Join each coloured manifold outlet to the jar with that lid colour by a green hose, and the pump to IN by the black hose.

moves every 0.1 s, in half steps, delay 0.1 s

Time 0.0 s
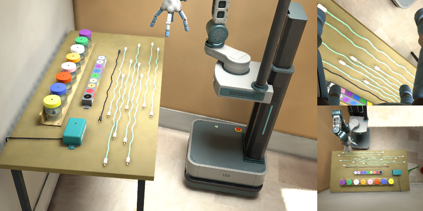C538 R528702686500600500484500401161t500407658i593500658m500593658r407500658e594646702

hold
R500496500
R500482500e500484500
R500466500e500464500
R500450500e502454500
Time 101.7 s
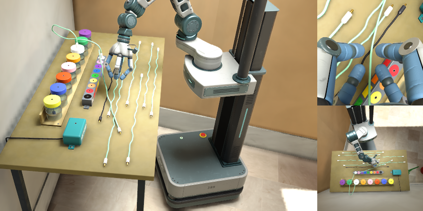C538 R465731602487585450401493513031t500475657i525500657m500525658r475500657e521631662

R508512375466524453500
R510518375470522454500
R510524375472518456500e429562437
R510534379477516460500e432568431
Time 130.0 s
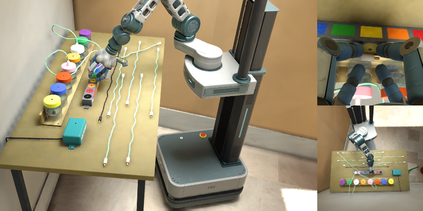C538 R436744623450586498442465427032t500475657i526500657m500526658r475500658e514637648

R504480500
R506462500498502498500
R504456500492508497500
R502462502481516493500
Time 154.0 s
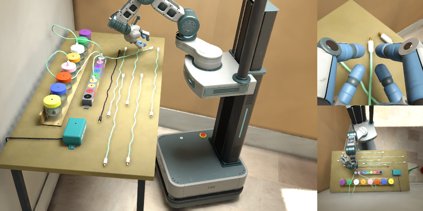C538 R495744721559561552514555418030t500476657i524500658m500525658r475500657e495653671

hold
hold
hold
hold
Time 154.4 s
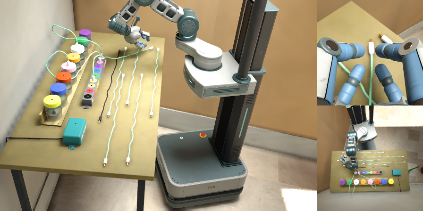C538 R495744722560561553515556419030t500476657i524500658m500525658r475500657e493655671

R517510513502498500500
R534524525502496500500
R545534537500494500500e520506528
R543540537500494500500e520512528
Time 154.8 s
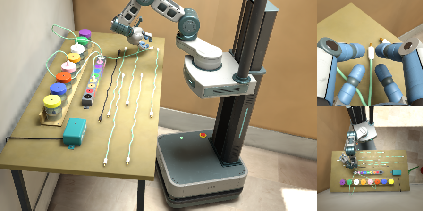C538 R500747725559560554517557419030t500476657i524500658m500525658r475500657e495655673

R532540528
R517534515
R506524504
R502518502
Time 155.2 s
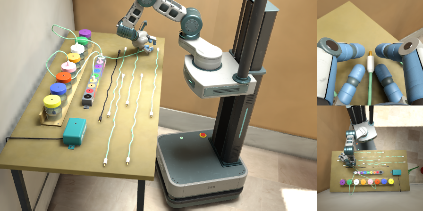C538 R505755730558560556518557420030t500476657i524500658m500525658r475500657e496658677

hold
Rm500503501
Rr496500502
Rm500506502
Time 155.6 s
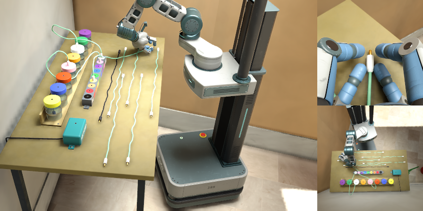C538 R506756730558560556518557420026t500476657i524500658m500521656r479500656e496659678

Rr495500503
R500508500t500511500i489500500m500494502r507500502
R500510500t500502499i495500498m500499500r501500500
R500510502t500503497i493500496m500496497r504500497
Ri495500496m500496497r504500497
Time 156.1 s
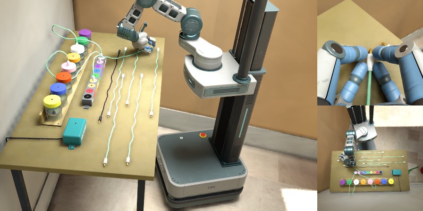C538 R505756730558560556518557420019t500481657i518500657m500518656r481500657e496659678

R500506502t500504498i494500497m500493497r506500497
R500500500t500503500r506500498
R500490500
R502474500i499500500
